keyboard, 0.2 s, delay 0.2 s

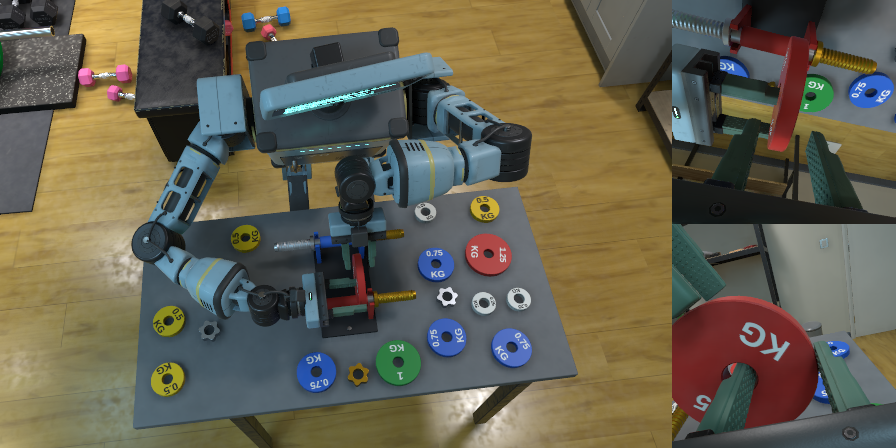R 23 1146 464, 99 1 11, 11 -1 -99, 51. L 23 1074 511, 5 92 -39, 99 -1 11, 40. Base. Camera 2151, -2 87 49, 100 2 0

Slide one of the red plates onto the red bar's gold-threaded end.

R> x10 L> d1 f8 s4
